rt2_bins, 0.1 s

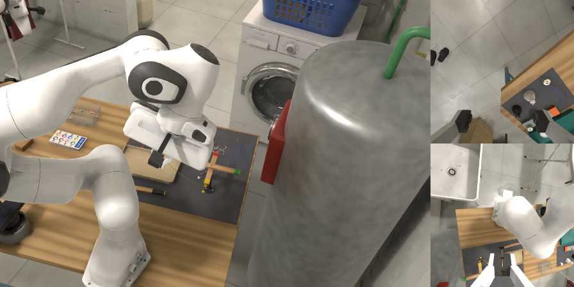R 59 -498 487, -31 24 -92, -2 97 26, 1. L 722 419 227, 6 -2 -100, -62 -79 -2, 80. Camera -525 -775 1218, 68 17 -72, 32 -95 7

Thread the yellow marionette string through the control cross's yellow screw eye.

0 126 129 132 128 128 128 255 128 128 128 128 128 128 0
